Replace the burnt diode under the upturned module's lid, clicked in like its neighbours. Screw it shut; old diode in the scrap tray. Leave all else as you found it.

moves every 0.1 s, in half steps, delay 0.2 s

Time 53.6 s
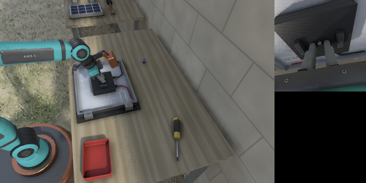C549 R460673424536593511471500596019

hold
R498498500500500498497
hold
R498498498500500500497
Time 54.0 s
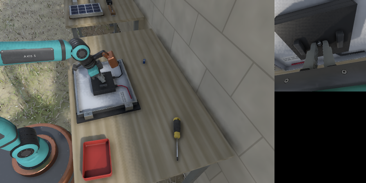C549 R460674424536593511471500596013

hold
hold
hold
hold
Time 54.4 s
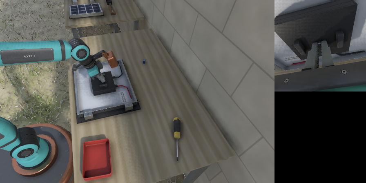C549 R460674424536593511471500596008

hold
R498498502500478498500
R498498502500456498500
R496496501500438500500
R498496502500432500500
R497494504500430500500
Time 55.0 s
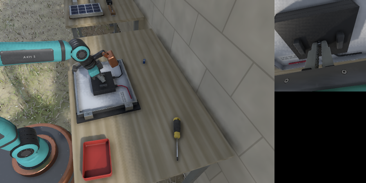C549 R460674424535593514462500592008

R495494503500434500500
R496494501500454500500
hold
R498496500502492500500
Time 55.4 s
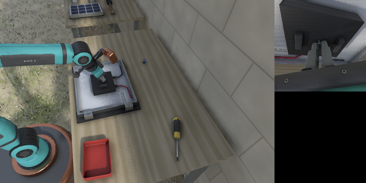C549 R460673425526593526429500570008

hold
hold
hold
R498492500
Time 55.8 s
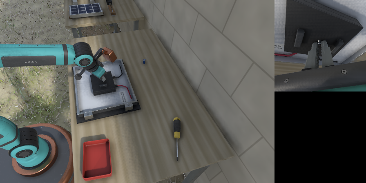C549 R460673425523593530422500562008

R498482498498502502500
R499466494495512509500
R498454484491528519500
R503460454483552532500
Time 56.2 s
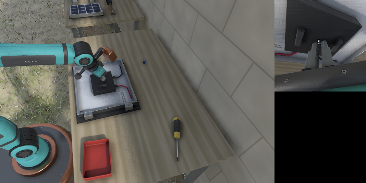C549 R460671425523593529422499563008

R508472418476572541500
R514502387470578540500
R518530373471570534500
R516558389477548523500
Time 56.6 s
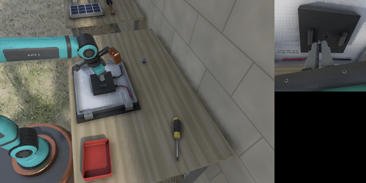C549 R461666416512598514445494584008

R512574415486528514500
R507572451
R503558476
R503540492
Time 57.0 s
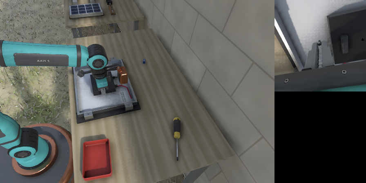C549 R463675399500600501471499596008

R504524501
R506514501
R506510501
hold
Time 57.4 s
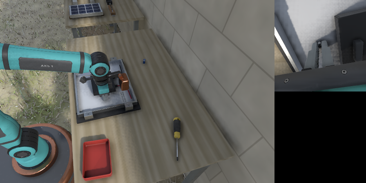C549 R465681398500600500472500596008

R500504500
hold
hold
hold
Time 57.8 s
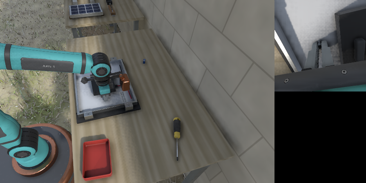C549 R465682398500600500472500596008

R498500500500500500514
hold
hold
hold
hold
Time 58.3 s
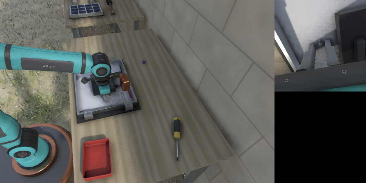C549 R465683398500600500472500596022

hold
R496486499
R496472499
R496444499
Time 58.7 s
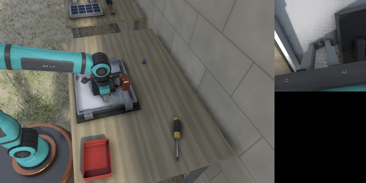C549 R465683398500600500472500596022

R495424505500500498500
R490414527
R481420552501500496540
R472440585503500490540
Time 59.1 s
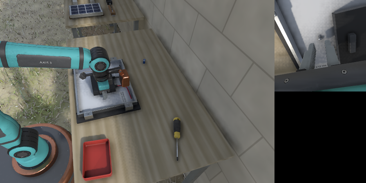C549 R465674398500600500472500596022

R467460606505500482540
R469478605508500471540
R477488590512500459538
R487494563514500460500
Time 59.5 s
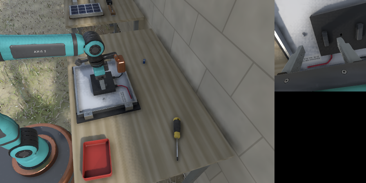C549 R462665410505600501472500596072

R492496541513500467500
R497498522509500479500
hold
hold
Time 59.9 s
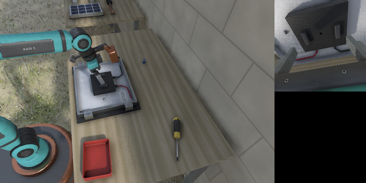C549 R459663423527596508472500596110

hold
hold
R498510500
R498522500
R500540500
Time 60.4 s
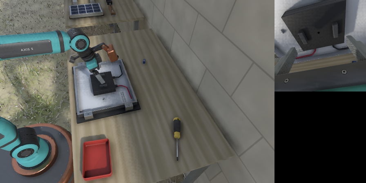C549 R459663424530595509472500596110

R500550498
R500546498
R498534498
R498516500
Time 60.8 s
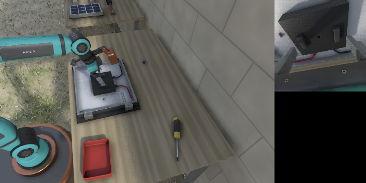C549 R459669424530595509472500596110

hold
hold
R498498500500500500460
R498498500500500500460
